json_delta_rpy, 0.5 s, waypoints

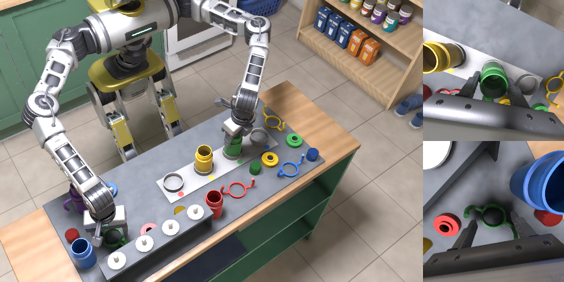R 558 -388 40, 0 0 -100, -43 -90 0, 74. L 507 106 96, -14 -2 -99, -14 99 0, 57. Base. Camera 1141 -494 1185, -48 38 -79, 58 81 4

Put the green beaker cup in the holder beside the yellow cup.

{"right": {"position": {"x": -0.1, "y": 0.7, "z": -18.9}, "rotation": {"roll": 0.0, "pitch": 0.2, "yaw": 0.0}, "grip": 0.31}, "left": {"position": {"x": 0.2, "y": 0.1, "z": -7.5}, "rotation": {"roll": -0.1, "pitch": 0.1, "yaw": -0.4}, "grip": 0.64}, "base": {"forward": -0.1, "left": 0.0, "turn_left": 0.0}}
